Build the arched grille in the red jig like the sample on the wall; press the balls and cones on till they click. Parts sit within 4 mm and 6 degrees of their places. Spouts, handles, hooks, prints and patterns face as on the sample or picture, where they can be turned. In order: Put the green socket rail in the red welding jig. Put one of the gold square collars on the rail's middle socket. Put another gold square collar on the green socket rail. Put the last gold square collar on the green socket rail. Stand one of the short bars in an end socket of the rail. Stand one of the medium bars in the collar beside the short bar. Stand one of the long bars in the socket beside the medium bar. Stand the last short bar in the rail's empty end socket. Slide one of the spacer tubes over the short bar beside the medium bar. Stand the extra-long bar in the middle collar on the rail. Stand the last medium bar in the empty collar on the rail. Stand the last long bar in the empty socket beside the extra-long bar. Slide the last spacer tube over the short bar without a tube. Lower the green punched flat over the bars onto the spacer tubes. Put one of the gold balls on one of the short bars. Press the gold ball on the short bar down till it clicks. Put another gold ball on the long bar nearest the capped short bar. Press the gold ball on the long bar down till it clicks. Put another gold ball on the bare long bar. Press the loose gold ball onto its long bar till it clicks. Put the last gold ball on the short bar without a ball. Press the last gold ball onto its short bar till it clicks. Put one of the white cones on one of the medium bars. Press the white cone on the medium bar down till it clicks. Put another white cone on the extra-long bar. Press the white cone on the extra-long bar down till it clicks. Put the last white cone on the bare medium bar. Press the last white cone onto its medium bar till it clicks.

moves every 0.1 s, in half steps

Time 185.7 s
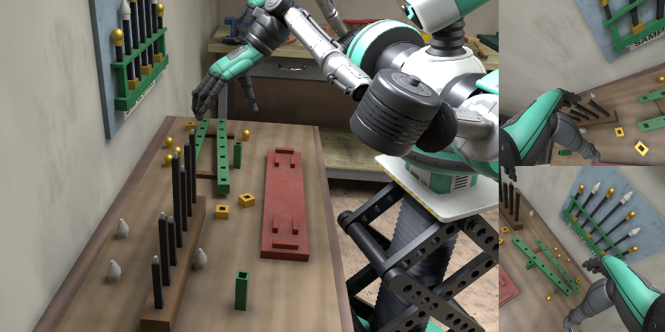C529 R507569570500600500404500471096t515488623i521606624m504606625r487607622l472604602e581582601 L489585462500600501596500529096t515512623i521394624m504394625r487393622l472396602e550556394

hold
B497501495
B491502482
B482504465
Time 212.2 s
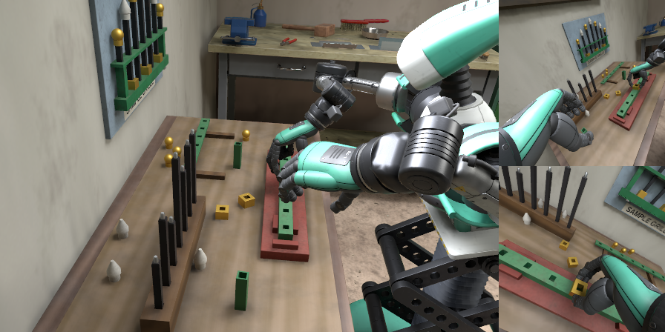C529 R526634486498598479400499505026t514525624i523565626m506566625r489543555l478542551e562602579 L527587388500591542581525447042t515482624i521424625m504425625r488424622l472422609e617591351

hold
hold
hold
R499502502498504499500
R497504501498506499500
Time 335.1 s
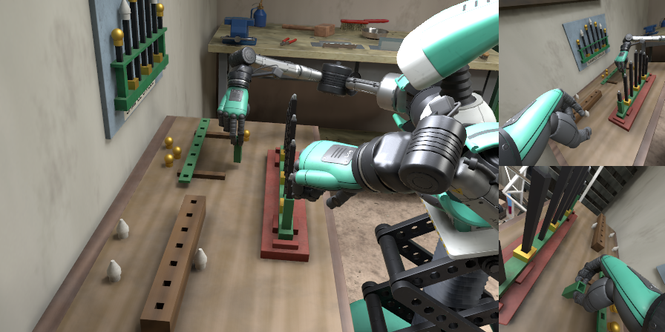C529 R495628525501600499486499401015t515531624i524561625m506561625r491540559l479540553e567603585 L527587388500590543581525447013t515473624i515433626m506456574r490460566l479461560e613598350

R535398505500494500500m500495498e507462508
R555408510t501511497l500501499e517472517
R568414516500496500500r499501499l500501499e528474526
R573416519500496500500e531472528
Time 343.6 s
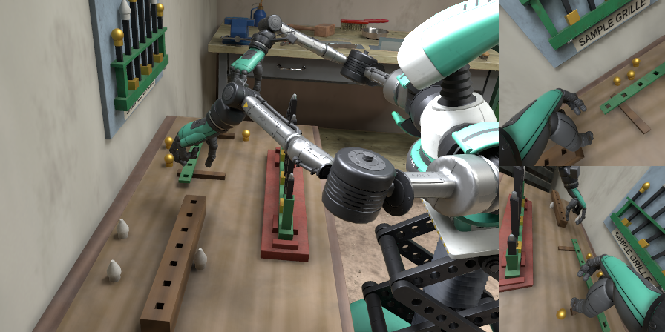C529 R499613562503600492430496428042t515518624i524576626m506575625r490540566l479539559e588598600 L469628484500598518599503486042t515481624i524425626m506424625r490460566l478461560e544589399

R438534562498540499500 L449552582493486497500e468514615
R436534561498538499500 L457556568495486497500
R437532559501538498500 L466554550494488499500
R437532559501538498500 L481546526496492500500
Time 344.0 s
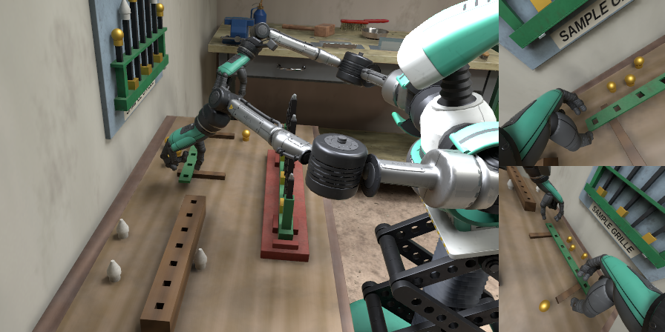C529 R486620574502600490413497450042t515518624i524576626m506575625r490540566l479539559e585599598 L461639497501599513600500494042t515481624i524425626m506424625r490460566l478461560e539592420

R437532559498538499500 L491532509
R436534561498540499500 L498516499
R439534560500540500500 L499504497500498500500
R440538558500538500500 L501498498
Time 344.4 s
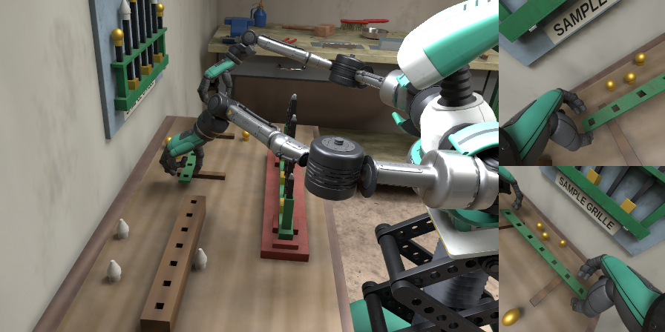C529 R473627587501599488403498476042t515518624i524576626m506575625r490540566l479539559e578600594 L461642498501599513600500496042t515481624i524425626m506424625r490460566l478461560e539595423

R443544555498538499500
R454554542498538499500e473504478
R469558528500534500500
R485548513500522500500
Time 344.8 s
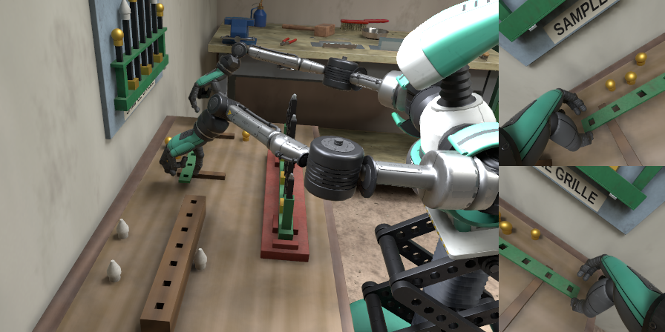C529 R465638595499599487400499500042t515518624i524576626m506575625r490540566l479539559e572601590 L461642498501599513600500496042t515481624i524425626m506424625r490460566l478461560e539595423

R494532504500510500500
R498516499
R501504498
hold
hold
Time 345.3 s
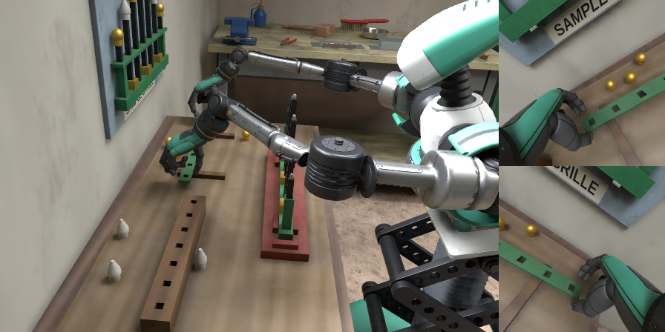C529 R464641595499599487400499502042t515518624i524576626m506575625r490540566l479539559e572603590 L461642498501599513600500496042t515481624i524425626m506424625r490460566l478461560e539595423

hold
L500510500
R501500498 L501522498
R501510498500502500500 L501524498
R501522498t500503500i500497500m500497500 L500518500t500497500i500503500m500502500
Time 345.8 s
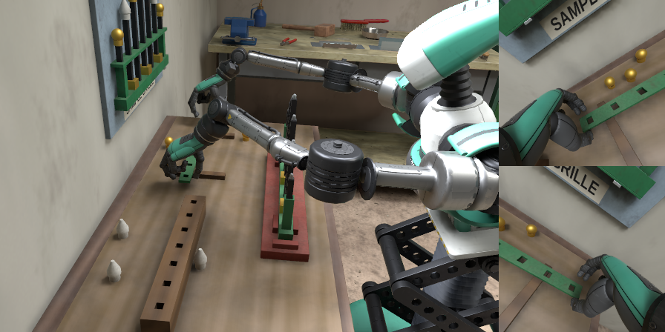C529 R464642595499599487400499503042t515518624i524576626m506575625r490540566l479539559e572603590 L461645498501599513600500496042t515481624i524425626m506424625r490460566l478461560e539596423

R501526498t500505500i500495500m500495500 L500512500t500495500i500505500m500504500
R500522500i500495500m500495500 L500510500t500495500i500506500m500504500
R500512500t500505500i500494500m500495500 Lt500496500i500506500m500504500
Rt500504500i500494500m500495500 Lt500496500i500506500m500504500
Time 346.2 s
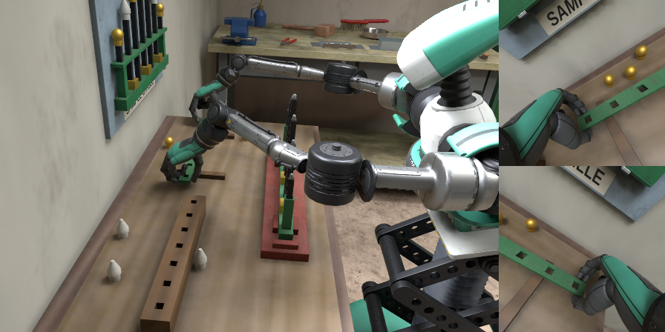C529 R464647595499599487400499503032t515523624i524570626m506570625r490540566l479539559e572605590 L461648498501599513600500496032t515476624i524431626m506429625r490460566l478461560e539597423

Rt500504500i500494500m500495500 Lt500496500i500506500m500504500
Rt500504500i500497500m500494500 Lt500501500i500501500m500504500
Rt501503499i499498499m500498499 Lm500504500
Rt501509498i499496499m500497498r500501498l500501498 Lm500505500
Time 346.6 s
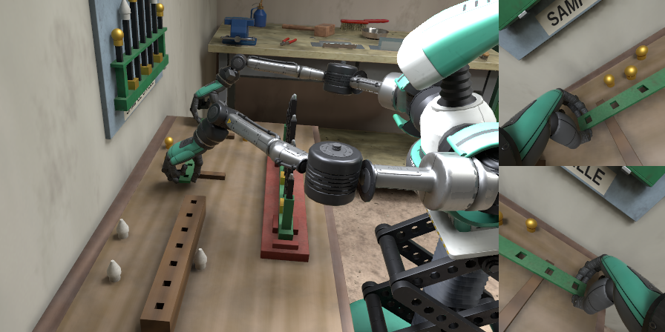C529 R464647595499599487400499503027t515524625i524566626m506566626r490540566l479539559e572605590 L461648498501599513600500496029t515477625i524433626m506433625r490460566l478461560e539597423

Rt502515496i499494498m500495497r500500497l500500497 Lt500496499i500503499m501500500
Rt501515496i499493498 Lt501490498i500506499m500501499r500500499l501500499
Rt501515496i499492498m499493498r500500497l501500497 Lt501484497i499508498m500503498r500500497l501500497
Rr500500497 Lt501484497i499508498m500506498
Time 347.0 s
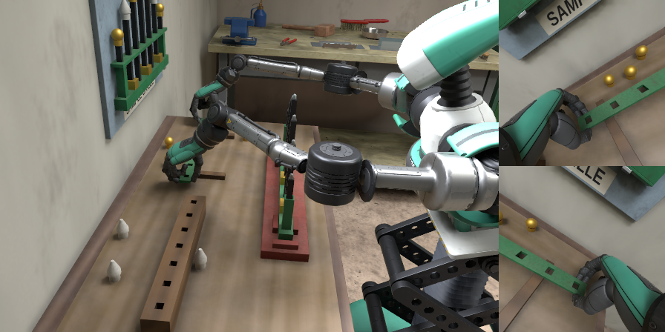C529 R464647595499599487400499503025t515526624i524566625m506566625r490540563l479539556e572605590 L461648498501599513600500496026t515475624i524435626m506434625r490460565l479461558e539597423

Rl501501498 Li499509498m500506498r500500497
Rr500500497l500500498 Lr500500497l501500497
hold
R502496501r500501497l500500498 Lr500500497
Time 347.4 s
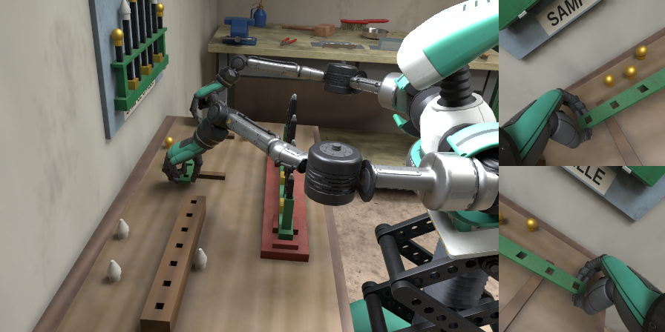C529 R464647595499599487400499503025t515526624i524566625m506566625r491540559l479539554e573605590 L461648498501599513600500496025t515475625i524435626m507434625r490460561l479461555e539597423

Lt501485496i498509497r500500497l500500498
hold
Rr499501499l500501499
Lr500499498l500499499
R501488498 L503490499499500502500
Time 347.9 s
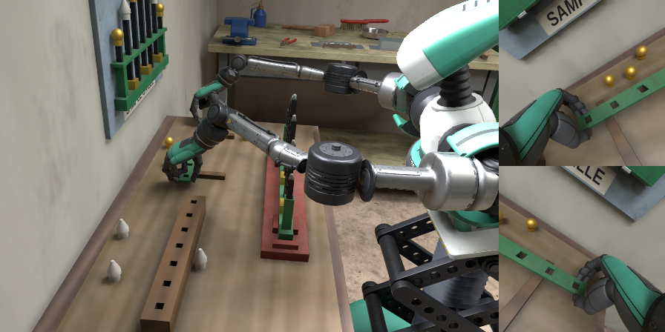C529 R464647595499599487400499503025t515526624i524566625m506566625r490541557l479540552e573605590 L461648498501599513600500496025t515475624i524435626m507434625r490460558l479461553e539597423

R501472498t501513497i499493498r500501499l500501499 L503472499t501487497i499508498l500499499
R509446491m500494498 L509444491r499499499l500499499e502468486
R526420477r500501499 L524416478m499505498e509456462
R545404459t501512497r500501499 L543404460r499499499l500499499e510456441
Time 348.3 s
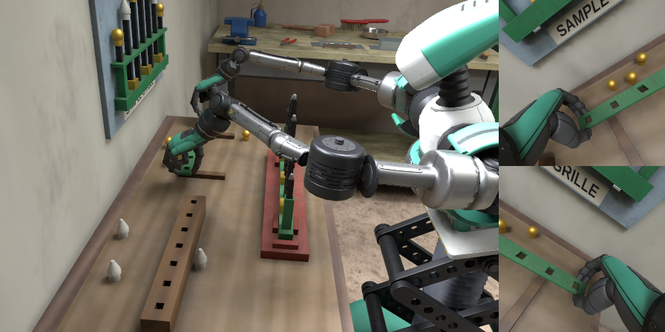C529 R466638593499599487400499503025t514526624i524566625m506566625r490542556l478541551e575602592 L462639496500599513600500496026t515475624i524434626m506434625r490459557l478459552e539592420

R560406446 L558408446r500498499e517458422
R568420439501500498500 L566420438501502498500e522464415
R569424437 L567422436e527468418
R572424436 L568424435e532470422
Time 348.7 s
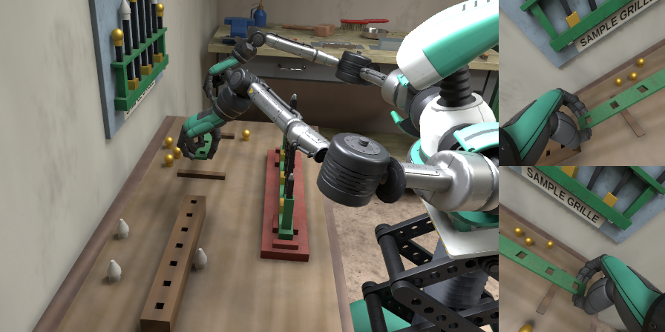C529 R479621581499599488400499504025t514526624i524566625m506566625r490543556l478541551e585597598 L475622484500599514600501495026t515475624i524434626m506434625r490457556l478459551e543585403

R572424434498500499500 L569426433e537470425
R572424434 L569426433
R570424435 L568424435
R570424435 L570424435
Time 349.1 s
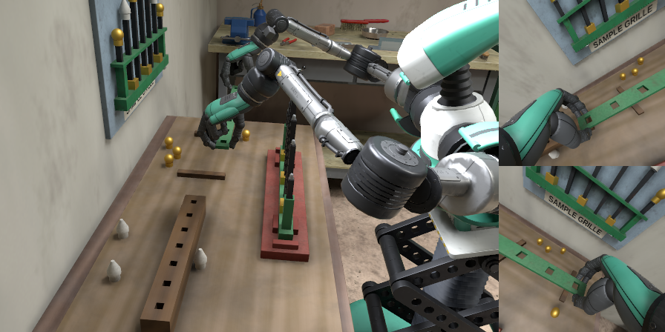C529 R493606568498599488400499504025t515526624i524566625m506566625r490543556l478541551e591594601 L488607471500599514600501495026t515475624i524434626m506434625r490457556l478459551e551580389

R570424435498502499500 L568424435498502499500
R572424434 L569424433
R572424434e501472498 L569426433
R572426434501500498500 L571426434
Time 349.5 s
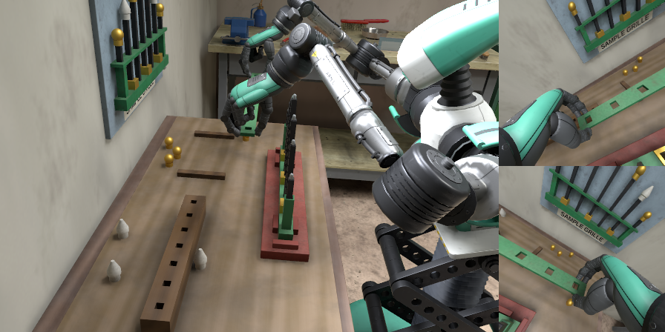C529 R507592555498599487400499505025t515525624i524566625m506566625r490543556l478541551e593589602 L502593458500599513600501494026t515475624i524434626m506434625r490457556l478459551e560577377

R572426434 L571428434e552486456
R571430432 L571430434501502498500e553488458
R571436434 L569436433e551494462
R565454442 L561452440e545502466
